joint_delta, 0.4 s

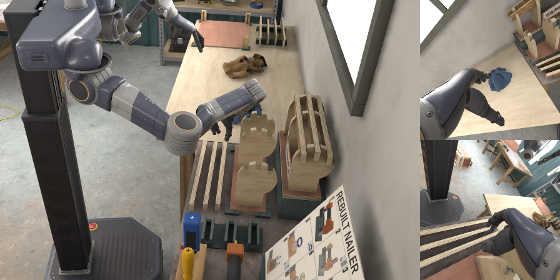R joints 28 76 -85 68 111 -87 -86, 476 -77 950, 0 -1 -100, -55 83 -1, 38, tips 15 20 125, 24 74 126, 6 72 126, -10 40 66, -22 39 60. L joints -104 -67 130 131 69 -107 34, 372 287 1104, 0 0 -100, -100 0 0, 96, tips 15 12 123, 21 -106 124, 4 -106 125, -13 -107 122, -28 -104 102. Torso joints 611. Base. Camera 290 -1307 1816, 10 81 -58, 99 -10 3

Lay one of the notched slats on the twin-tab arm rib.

R480468443522485436314484t500508500i500492500m500494500r500500500l500500500 B500500500
